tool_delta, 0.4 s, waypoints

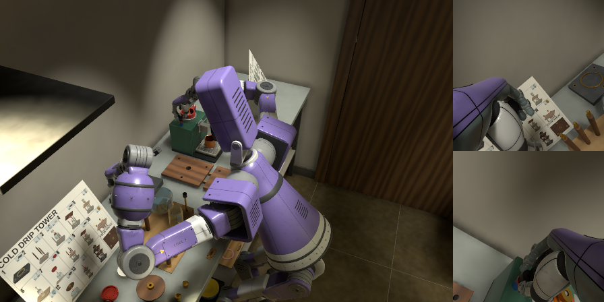R -208 1097 1583, 0 100 0, -88 0 48, 13, tips 15 34 124, 24 62 125, 6 62 125, -10 41 59. L -327 929 931, 0 100 0, 85 0 -52, 43, tips 15 -18 124, 24 -75 126, 6 -76 125, -10 -40 66. Base. Camera 1313, 0 64 77, 100 -1 0

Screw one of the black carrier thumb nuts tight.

R500500499499500600487t501514495i498491498m500492497r500501498 L500500500500500500499t500499500i500501500r500500500 B500500500
